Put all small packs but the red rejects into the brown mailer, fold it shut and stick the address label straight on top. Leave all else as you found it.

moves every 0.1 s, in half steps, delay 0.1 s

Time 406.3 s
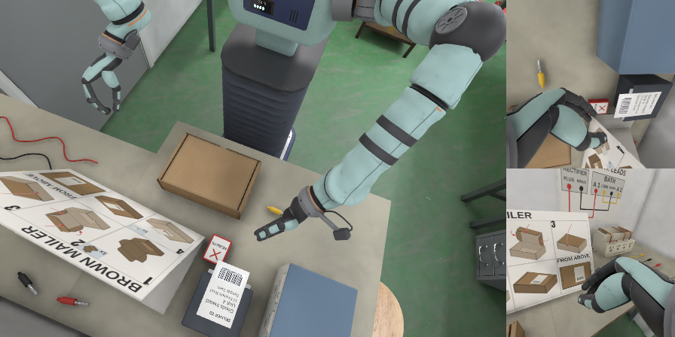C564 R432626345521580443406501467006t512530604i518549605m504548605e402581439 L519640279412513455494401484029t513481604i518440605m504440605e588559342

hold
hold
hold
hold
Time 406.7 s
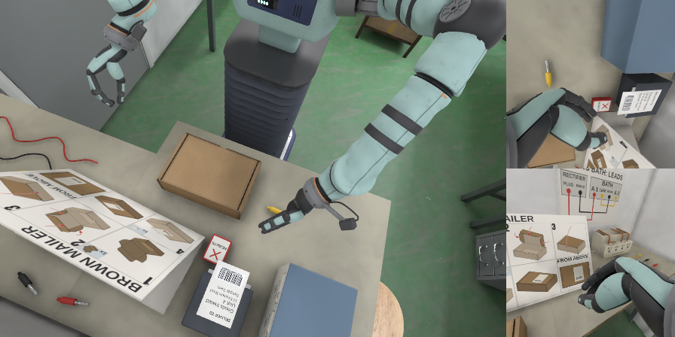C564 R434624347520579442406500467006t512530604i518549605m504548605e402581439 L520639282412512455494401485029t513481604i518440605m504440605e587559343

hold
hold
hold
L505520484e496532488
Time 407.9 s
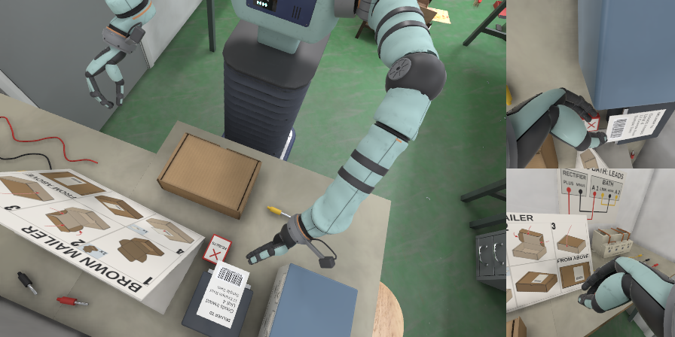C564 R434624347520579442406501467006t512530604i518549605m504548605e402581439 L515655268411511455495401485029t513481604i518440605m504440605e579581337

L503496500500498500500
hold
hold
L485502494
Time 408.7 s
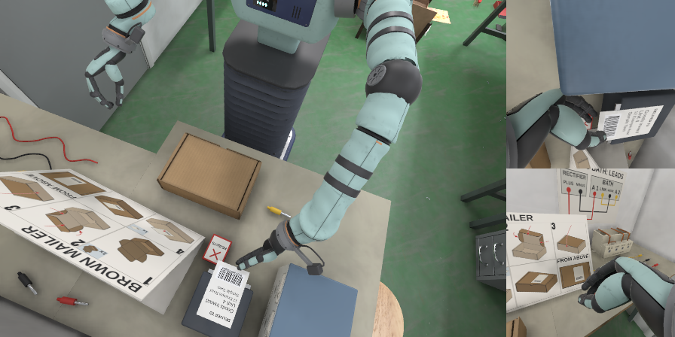C564 R434625347520579443406501467006t512530604i518549605m504548605e402581439 L508657264412512454495401485023t513478604i518443605m504442605e572585337

L480498490t500496500i500504500m500504500e482538503
L489498496i500504500m500504500
L498496501t500497500i500504500m500504500
Lt500496500i500504500m500504500
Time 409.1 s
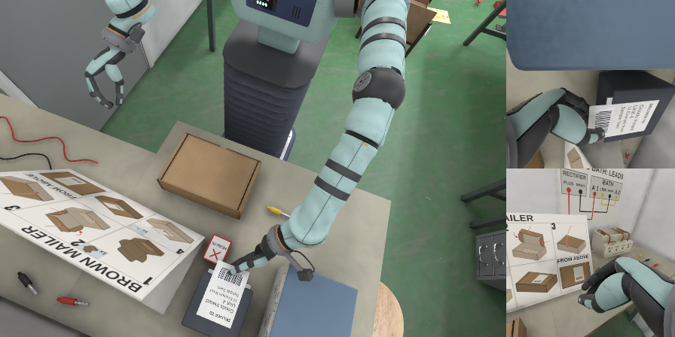C564 R434624347520579442406501467006t512530604i518549605m504548605e402581439 L504657262412512454495401485014t513474604i518447605m504447605e569591338

Lt500496500i500504500m500504500
Lt500496500i500505500m500505500
Lt500496500i500505500m500505500
Lt500496500i500505500m500505500
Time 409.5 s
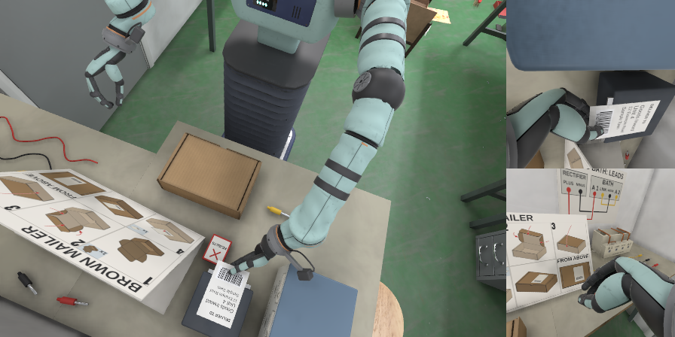C564 R434624347520579442406501467006t512530604i518549605m504548605e402581439 L505657262412512454495401485004t513469604i518453605m504453605e569591338

Lt500496500i500505500m500505500
Lt500496500i500504500m500504500
Lt500497499i500502499m500501499
R503492500500498500500t500502500i500497500m500498500 L502492503t501491496i499505497m500502498
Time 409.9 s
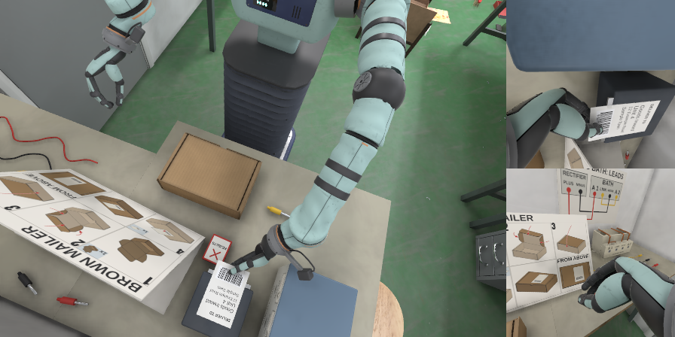C564 R434624347520579442406501467006t512530604i518549605m504548605e402581439 L505657262412512454495401485000t513468605i518457606m504456606e569591338

R505470496500484500500t500504500i500494500m500496500 L505474504t501486494i499508496m500504497
R511452491501468502500m500496500 L511450507t502484493i499509495
R538484473501454502500t500504500i500495499m500496500 L515434526t502483493m500505498
R564528453501448502500t500504500m500496500 L515434549
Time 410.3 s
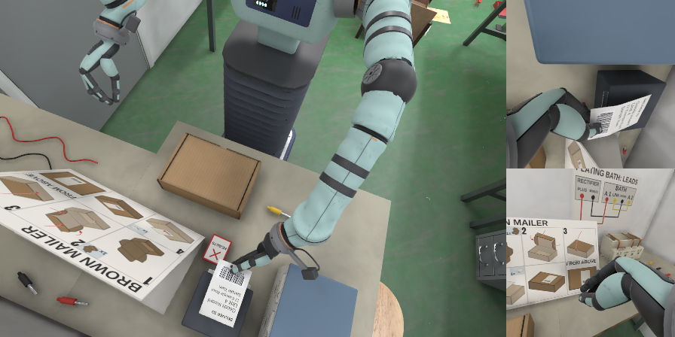C564 R436619345529580447412500452000t512533604i518544606m504545605e402579442 L506650263412511454495401485000t513467604i517460605m503457604e570585338

R577554440501446502500t500501500m500501500 L507454581502500499500
R581562435500444503500t501507497i500494498m500498499 L496472609506502498500
R581564435500446503500t501509497i499492498m500498499 L490478621506502498500
R579560439501448502500t501509497m500497499 L487478627504502499500
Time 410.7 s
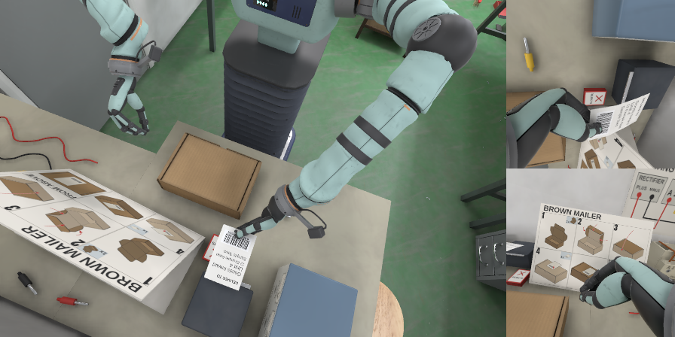C564 R453631332546581465440500420000t512535604i518542605m504543605e404587430 L506641282412513454494402484000t513467604i517460605m503458604e580566340

R569550449500454500500t501502499i499497499m500499500 L489480625504502499500
R556538461498464501500i500497499 L489480625504502499500
R532520480498480501500 L488482628506502498500e540508502
R511506494t501503499 L483486625506502498500e526516498
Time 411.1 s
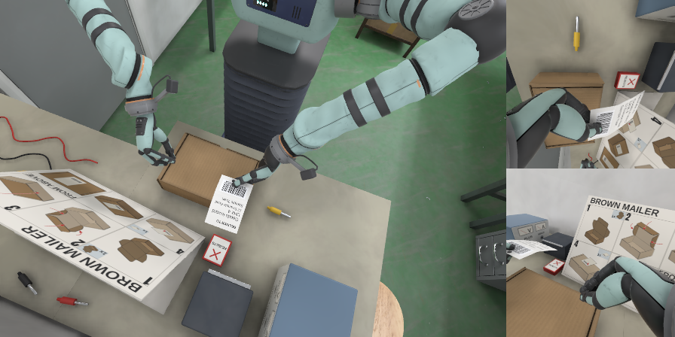C564 R466642321554582481467500406000t512535604i518542605m504542605e411595416 L504637310412515454493402481000t513467604i517460605m503458604e592560342

L459500608509504498500e480520490
L435516586510504497500e436516486
L427528556512502496500
L435528527510502497500
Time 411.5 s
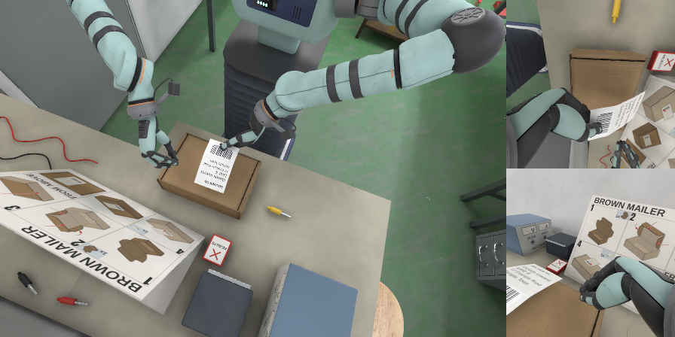C564 R467642321554582481468500405000t512534604i518542605m504542605e412595414 L494639331412520456490404475000t513467604i517460605m503458604e589563341

L463516514
L492504506
hold
hold
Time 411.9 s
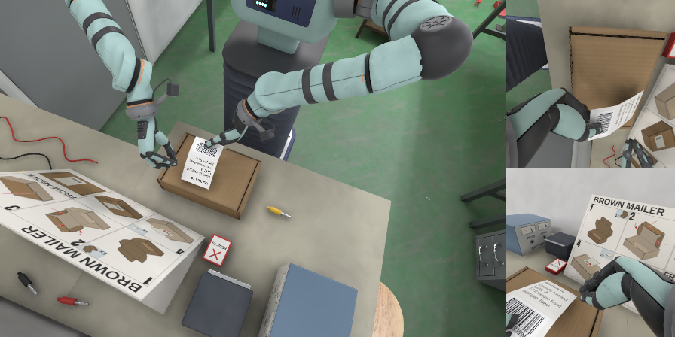C564 R466642321554582481468500405000t512534604i518542605m504542605e412595414 L487643333412523458489405472000t513467604i517460605m503458604e580566340

hold
hold
L500498500
R501498502 L500498500
